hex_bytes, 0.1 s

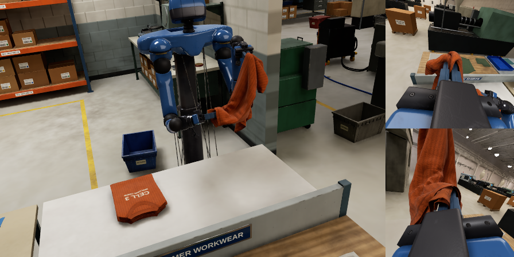R 70 689 1522, 98 -20 -3, -12 -46 -88, 7. L 256 443 1634, 16 21 -97, -99 0 -16, 9. Base. Camera 2022, -4 45 89, 100 8 0

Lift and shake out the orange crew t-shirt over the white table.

8718757D47FB752762FFF72F7BF8247D278A80CF37800800800
